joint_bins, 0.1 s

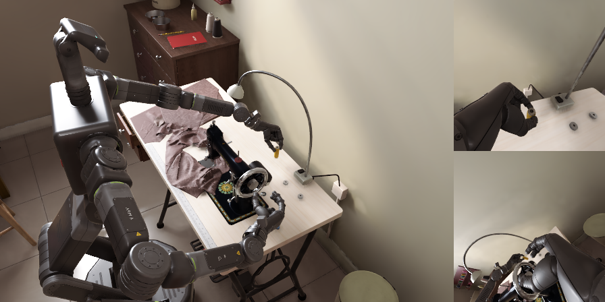R joints 57 86 -84 98 20 34 156, 455 -331 1043, 17 99 0, 95 -16 -26, 43, tips 15 18 124, 24 76 125, 6 76 125, -10 40 66, -21 39 60. L joints 62 11 -69 34 81 -24 30, 705 56 841, 10 -63 -77, -99 -15 0, 6, tips 16 -32 124, 16 -60 125, 7 -45 62, -10 -43 56, -22 -42 51. Torso joints 338. Base. Camera 60 -1043 1967, 26 69 -67, 94 -35 0

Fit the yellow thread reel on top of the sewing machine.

128 128 128 128 128 128 128 116 128 128 128 128 128 128 128 128 128 128 128 128 128 128 128 128 128 127 129 127 128 130 0 128 128 128 128 128 128 128 128 128 128 128 128 128 128 128 128 124 119 135
